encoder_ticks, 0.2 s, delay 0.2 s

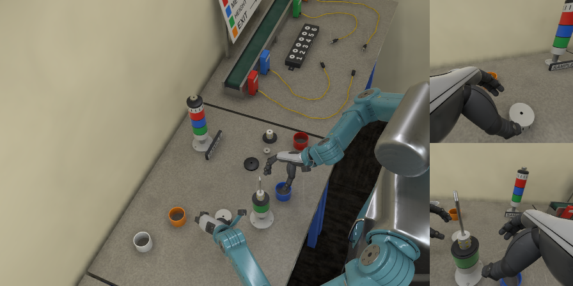R joints 45 35 -70 129 7 -87 114, 427 -59 168, 23 49 -84, 90 -43 1, 68, tips 15 5 125, 21 89 126, 4 88 125. L joints 40 32 -52 84 40 -38 62, 568 111 83, 8 -61 -79, -99 -12 0, 70, tips 15 -4 124, 21 -89 125, 4 -90 125. Torso joints 410. Base. Camera 85 775 1554, 34 -51 -79, -89 -44 -10
2562,2442,1246,3519,2132,1055,3346,68,15,5,125,21,89,126,4,88,125,2506,2414,1455,3009,2502,1621,2748,70,15,-4,124,21,-89,125,4,-90,125,410,0,0,2048

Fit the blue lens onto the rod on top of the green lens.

2447,2553,1219,3524,2004,1121,3455,70,15,4,125,21,90,126,4,89,125,2506,2414,1455,3009,2501,1619,2749,70,15,-4,124,21,-88,125,4,-90,125,409,0,0,2048
